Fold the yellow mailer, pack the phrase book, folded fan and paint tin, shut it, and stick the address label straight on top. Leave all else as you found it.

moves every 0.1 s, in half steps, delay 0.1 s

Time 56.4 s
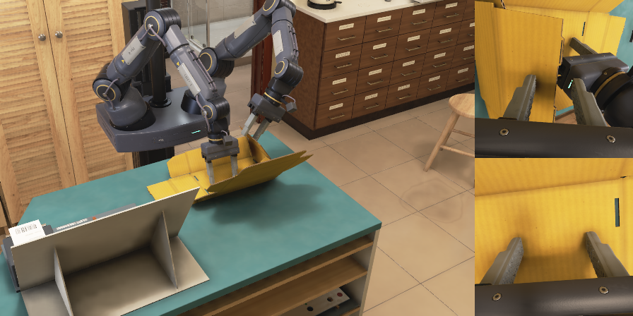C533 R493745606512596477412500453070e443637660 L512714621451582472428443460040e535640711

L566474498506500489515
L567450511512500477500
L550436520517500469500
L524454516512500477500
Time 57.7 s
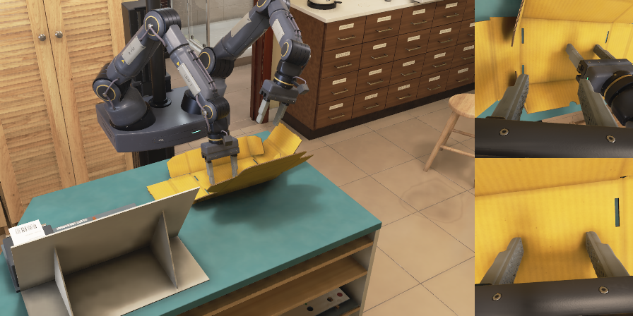C533 R492745606512597477412500453070e442636661 L526703623471594481418466454055e529635710

R459424485501496497500 L484508503497496458500
R450414480507496495466 L481512501498494453515
R437444464518496486500 L471526493497496456500
R428476448527496478468 L461544484495496463500
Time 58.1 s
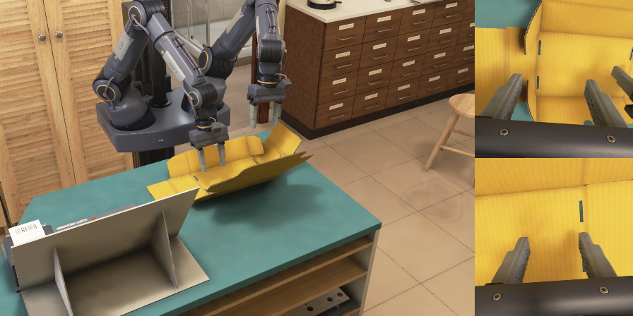C533 R484730602516597481413505451047e432629660 L523705623500598479413489452070e522630712

R421492438531496472500 L451560477498498479500
R423498437534496468484 L450570475
R429504435536494467500 L461574480499500498500
R442512429536494467497 L475574487e502524454
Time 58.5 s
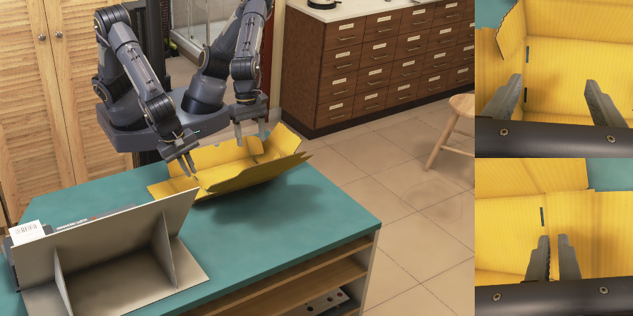C533 R468729589537593505419535453009e410629641 L513719618513597478413500451070e516630703

R465524422537494465500 L488574497
R496536419534492466495 L496570502
R517552421525494472500 L499570503
R530556433516496482500 L501566502
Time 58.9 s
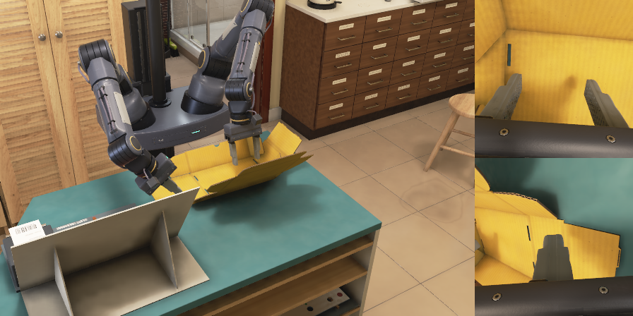C533 R463737569559574532436567463000e402655614 L511737616513597477413500451070e517635693

R523538462 L500550504
R509512492501500497500 L500530504
R503498503 L500520504
L501520502
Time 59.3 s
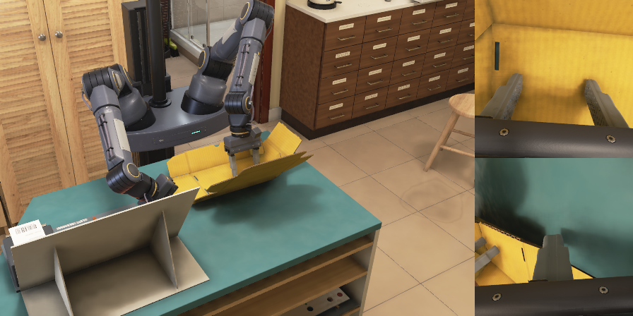C533 R466741564562571535439571465000e404665609 L511745616513596477413500451069e516638689

L501518502
hold
hold
hold
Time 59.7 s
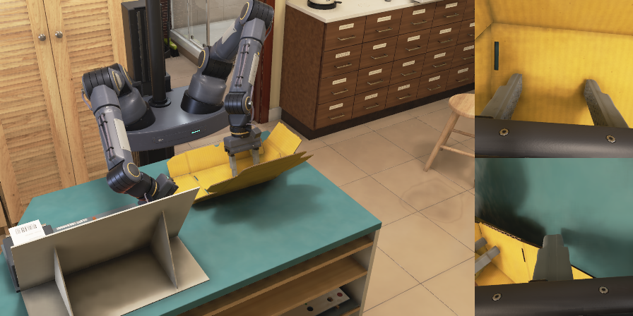C533 R466742564561571535439571465000e404665609 L511745616513596477413500451069e516638689

hold
hold
R501498502
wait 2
R521502515
R541504530e524488511
R545496544
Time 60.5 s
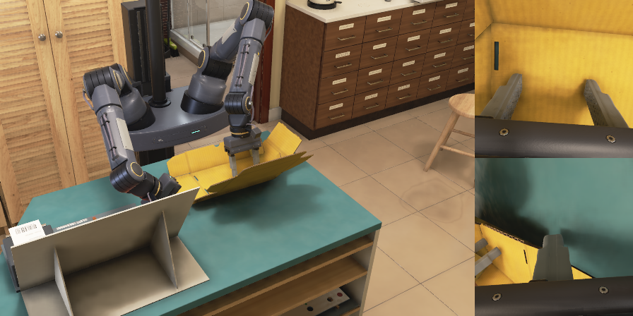C533 R469742566562571535439571465000e405665609 L511745616513596477413500451069e517638689

R535484552
R519470559 L501518502
R504462561
R511464563
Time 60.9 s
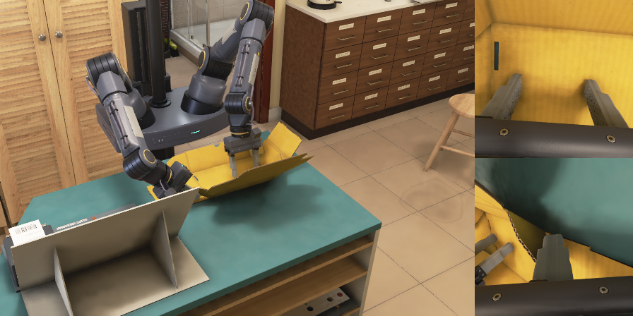C533 R475737579562571535439571465000e406653616 L511745616513596477413500451069e517638689

R522466558
R539476551
R554490545
R563504532
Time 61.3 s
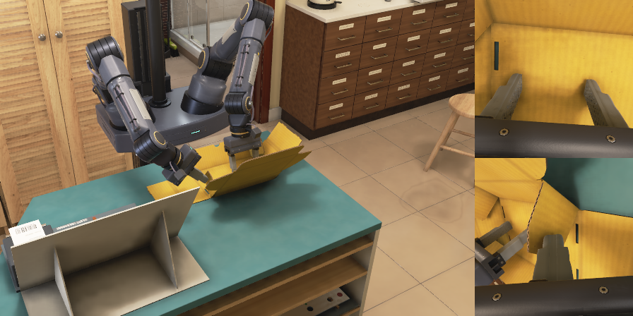C533 R483732590561571535438570465000e408646622 L511745616513596477413500451069e517639689

R560512518
R526506506
R488496498500502500500
R444488487
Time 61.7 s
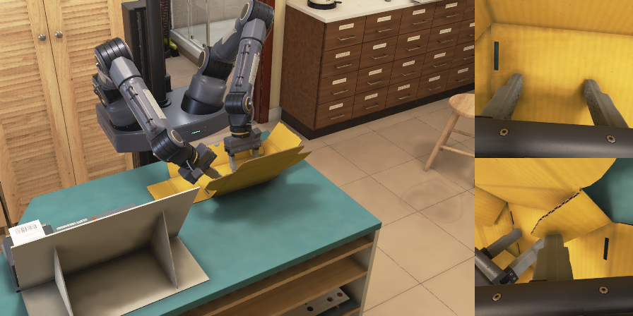C533 R490733592561571534438570465000e411648622 L511745616513596477413500451069e517638689

R414484478
R399490482
R396502496
R401510522e450474515
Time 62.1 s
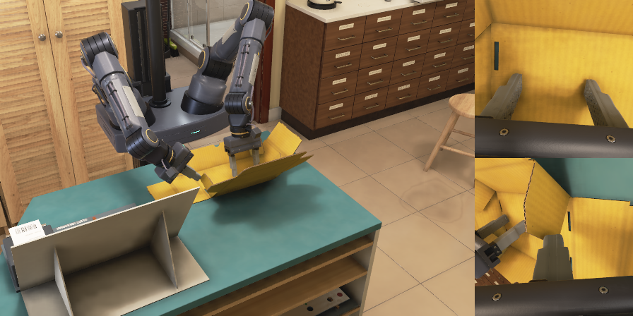C533 R472731589562571534438570465000e402644622 L511745616513596477413500451069e517639689

R407514546
R408518559
R410522560
R425532569
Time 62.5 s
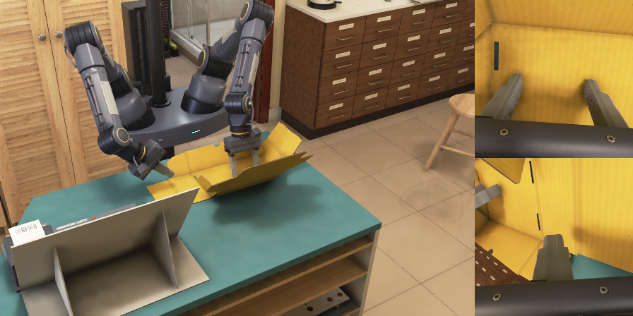C533 R451735599562571534438571465000e390638627 L511745616513596477413500451069e517638688

R451540575
R499530570
R545510550
R561490516
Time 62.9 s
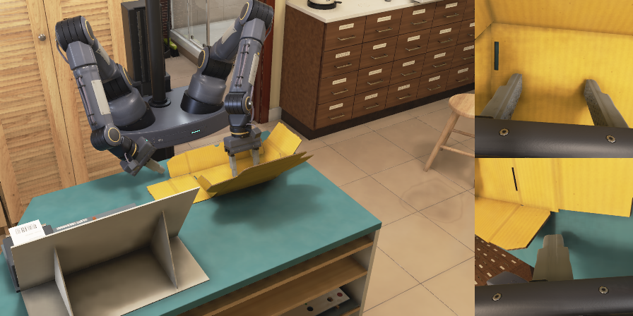C533 R445742614562571534438571465000e384636630 L511745616513596477413500451069e517638688

R558474484
R557466471
R562468476
R566474487
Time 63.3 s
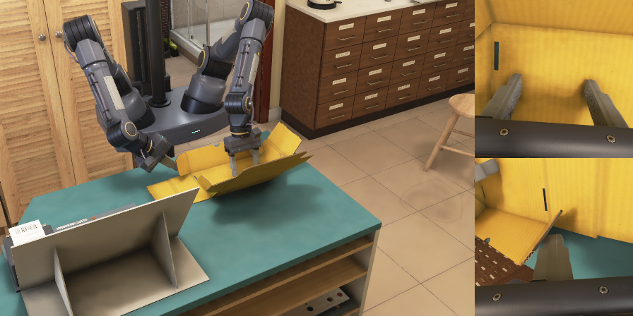C533 R458736610561571534438570465000e389635630 L511745616513596477413500451069e517638689

R568480502
R567490519
R561498537
R547510550e526498506
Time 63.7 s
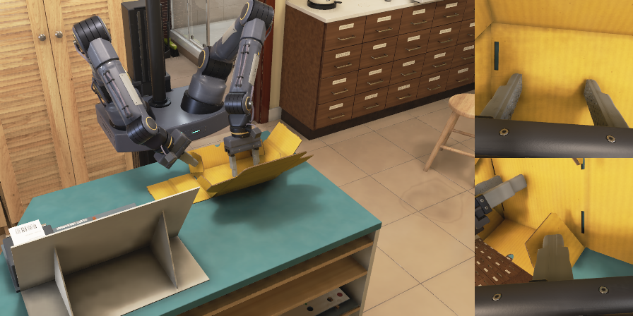C533 R472733612561571534438570465000e396635630 L511745616513596477413500451069e517638689

R532514550e520498507
R502500504
R466484451
R435482430
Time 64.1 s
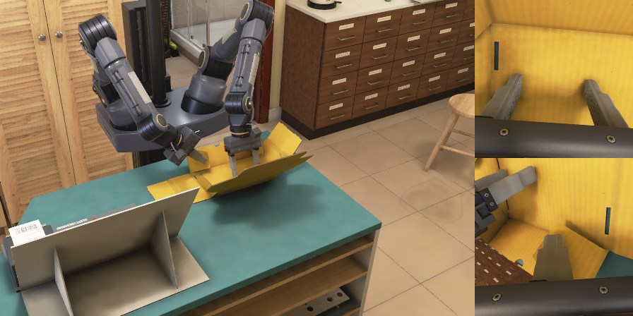C533 R476734616561571534438570465000e400635631 L511745616513596477413500451069e517638689

R419492432498498505517
R425502441487496521500
R437508444476494536533
R449508446471492545500
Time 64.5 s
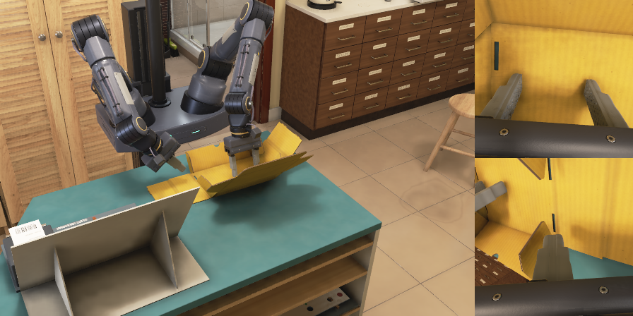C533 R458733600550582529430558458000e396634632 L511745616513596477413500451069e517638689

R456510447468492548540
R459512450467492546540
R459514450469494546530
R462528457475496534500
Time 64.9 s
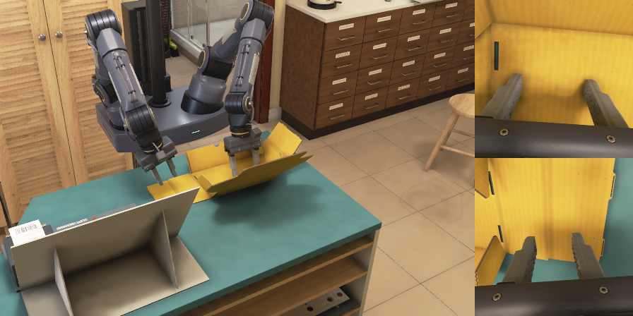C533 R450735590521597513420524445046e404632636 L511745616513596477413500451069e517638689

R469540472485496521500
R480530484
hold
R500500500498500501500
